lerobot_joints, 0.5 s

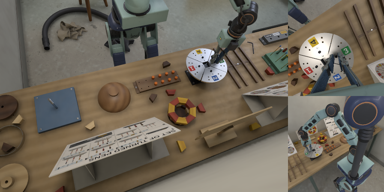R joints -17 36 25 98 -19 50 -116, 448 292 944, 0 -1 -100, 25 97 -1, 17. Torso joints 376. Base. Camera 855 -318 1662, -40 22 -89, 34 94 8
{"j1.pos": -16.7, "j2.pos": 35.9, "j3.pos": 24.6, "j4.pos": 98.2, "j5.pos": -18.8, "j6.pos": 50.2, "j7.pos": -115.9, "grip.pos": 12, "t1.pos": 375.9, "forward.pos": 0.0, "left.pos": 0.0, "turn_left.pos": 0.0}

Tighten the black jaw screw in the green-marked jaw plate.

{"j1.pos": -13.6, "j2.pos": 36.9, "j3.pos": 28.8, "j4.pos": 98.2, "j5.pos": -22.0, "j6.pos": 50.9, "j7.pos": -131.0, "grip.pos": 0, "t1.pos": 375.9, "forward.pos": 0.0, "left.pos": -0.1, "turn_left.pos": 0.0}
